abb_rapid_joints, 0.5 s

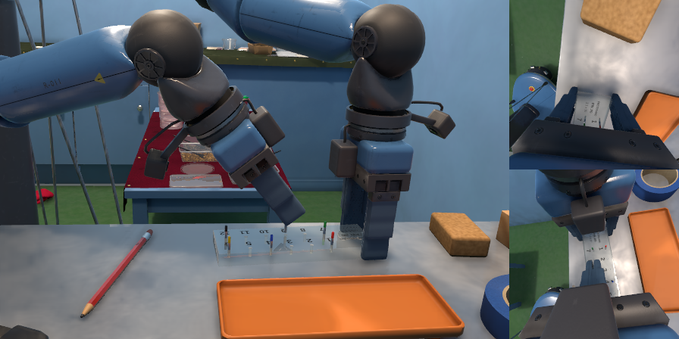R joints -12 10 97 20 -75 -32, 583 -37 48, 44 42 -79, 69 -72 0, 2. L joints -19 48 37 0 -85 -118, 655 19 15, 0 0 -100, 69 -72 0, 60. Torso joints 651. Camera 835 -508 276, -51 80 -32, 83 55 4
T_ROB_R: MoveAbsJ [-11.8,10.0,97.4,19.7,-74.9,-31.5], vmax, fine, tool0;
T_ROB_R: g_MoveTo 1.9;
T_ROB_L: MoveAbsJ [-18.8,48.4,36.8,0.2,-85.2,-117.7], vmax, fine, tool0;
T_ROB_L: g_MoveTo 59.8;
Set_torso [651.3];

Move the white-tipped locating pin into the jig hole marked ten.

T_ROB_R: MoveAbsJ [-10.1,7.3,101.2,20.5,-76.5,-32.7], vmax, fine, tool0;
T_ROB_R: g_MoveTo 0.0;
T_ROB_L: MoveAbsJ [-18.8,48.6,35.8,0.2,-84.5,-117.5], vmax, fine, tool0;
T_ROB_L: g_MoveTo 49.8;
